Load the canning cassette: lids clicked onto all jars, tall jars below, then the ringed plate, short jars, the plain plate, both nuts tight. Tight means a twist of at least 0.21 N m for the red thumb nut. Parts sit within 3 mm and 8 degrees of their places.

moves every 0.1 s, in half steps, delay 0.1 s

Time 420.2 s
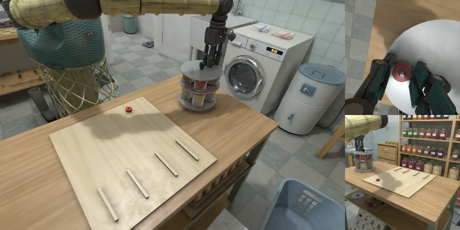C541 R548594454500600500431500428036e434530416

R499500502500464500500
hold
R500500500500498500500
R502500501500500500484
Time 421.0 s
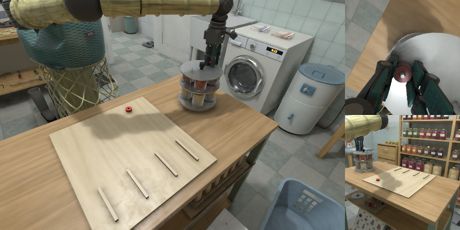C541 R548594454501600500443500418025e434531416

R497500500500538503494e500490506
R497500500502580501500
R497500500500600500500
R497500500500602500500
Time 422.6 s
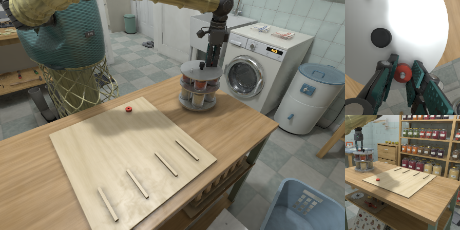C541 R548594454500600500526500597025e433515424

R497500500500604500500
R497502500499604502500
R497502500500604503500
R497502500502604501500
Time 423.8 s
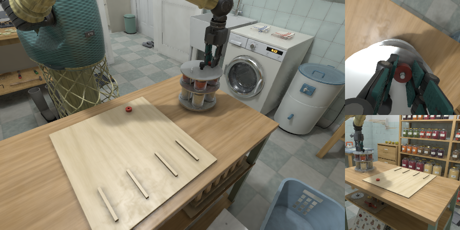C541 R548594454501600500575500433025e434501437

hold
hold
R500500500500500500500
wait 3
R498500499500500500511
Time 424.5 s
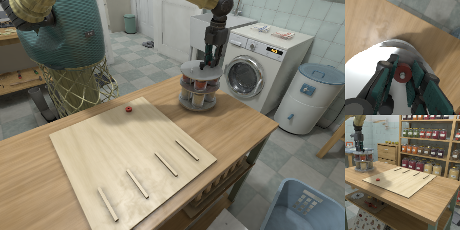C541 R548594454500600500574500432025e434501437

hold
R500498500
hold
R499492502
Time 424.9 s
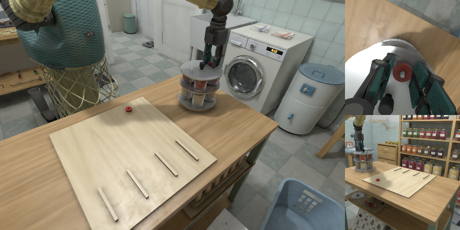C541 R548594454500600500574500432036e434501437

R494472500
R485448496500494500504
R463432488500482500500
R444438479500472500500
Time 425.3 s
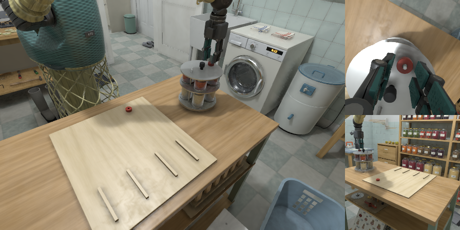C541 R545584453501600500578500437040e429495434

R432464475500466500500
R429494472500462503500
R429512472500460503500
R428520474502460501500
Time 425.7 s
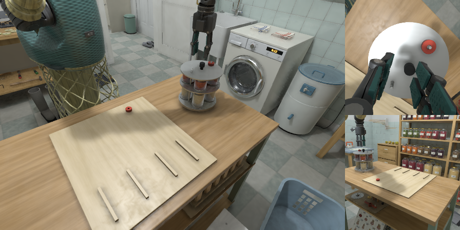C541 R530581447500600500592500461040e417488423

R427520472502462501500
R427520472499462502500
R428522474499462502500
R428522474502462501500
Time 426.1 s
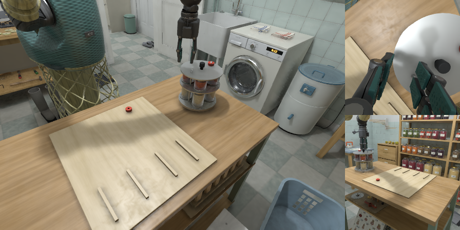C541 R514585441500600500599500489040e404487411

R428520474502462501500
R429520472500460500500
R429520472499460502500
R428520474500462503500
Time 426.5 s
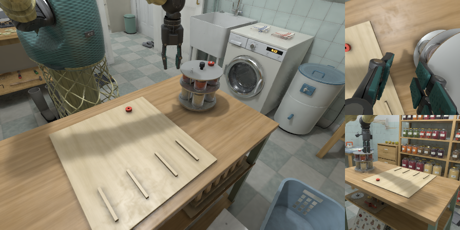C541 R498590435501600500598499519040e391488400

R428520474502462501500
R428520474500462500500
R428520474499462502500
R430520475499462502500
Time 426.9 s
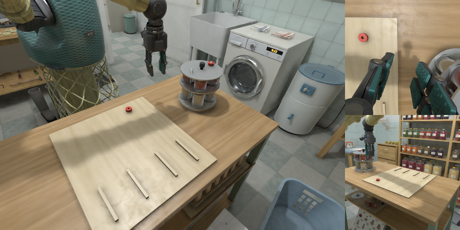C541 R482595429500600500589500546040e378491390

R430522475502462501500
R429524472502462501500
R428530471499462502500
R430540475499462502500
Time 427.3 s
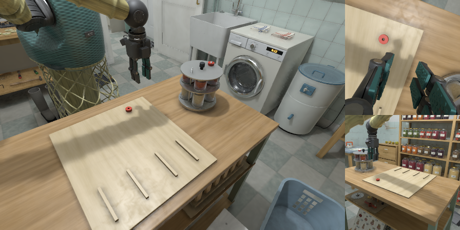C541 R467600423500600500571500570040e364496382

R436560477500464500500
R444580479500470500500
R460596485500480503500
R482596493502490501500
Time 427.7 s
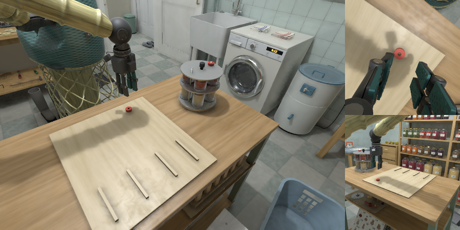C541 R455617419500600500554500584040e356505375

R494580500500496500500
R499554502
R499526502
hold
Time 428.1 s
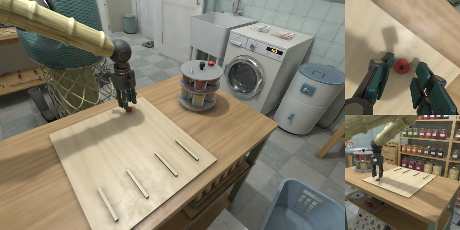C541 R454630419500600500552500585040e360510374

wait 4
R502498501
hold
hold
R503514500
R504528498
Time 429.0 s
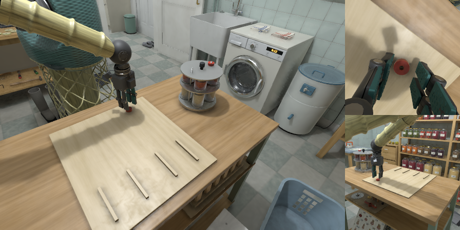C541 R454630419500600500553500585040e361511374

R504532498
R500526500
R499514502
R500504500
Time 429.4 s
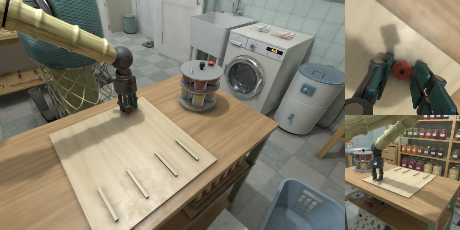C541 R454636418500600500553500585040e364513373

hold
hold
R499500502500500500480
hold
